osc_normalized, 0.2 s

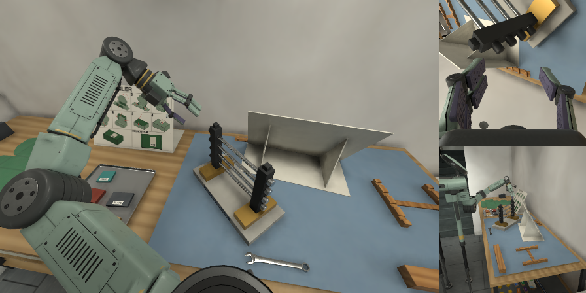R 731 126 271, 5 -68 -73, 24 72 -65, 76. Base. Camera 240 3 562, 75 3 -66, 3 -100 0

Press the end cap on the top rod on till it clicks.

[-0.059, -0.041, 0.003, -0.026, -0.214, -0.072, -0.26, 0.000, 0.000, 0.000]
